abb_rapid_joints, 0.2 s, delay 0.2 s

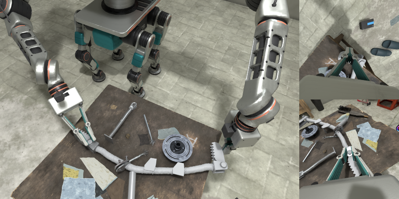R joints 103 -12 -78 55 -139 37 -11, 733 297 57, 32 72 -61, 91 -41 0, 17. L joints -40 94 62 77 117 -73 -47, 543 740 47, 0 0 -100, 83 56 0, 0. Torso joints 5. Camera 967 628 750, -56 -25 -79, -45 89 4
T_ROB_R: MoveAbsJ [102.9,-11.8,-77.6,55.2,-139.4,37.2,-11.4], vmax, fine, tool0;
T_ROB_R: g_MoveTo 16.5;
T_ROB_L: MoveAbsJ [-40.0,93.8,61.6,76.7,117.2,-73.3,-47.0], vmax, fine, tool0;
T_ROB_L: g_MoveTo 0.0;
Set_torso [5.1];

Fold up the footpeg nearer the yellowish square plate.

T_ROB_R: MoveAbsJ [102.9,-11.8,-77.6,55.3,-139.3,37.2,-11.5], vmax, fine, tool0;
T_ROB_R: g_MoveTo 9.6;
T_ROB_L: MoveAbsJ [-37.8,91.8,62.5,78.6,117.1,-76.7,-45.4], vmax, fine, tool0;
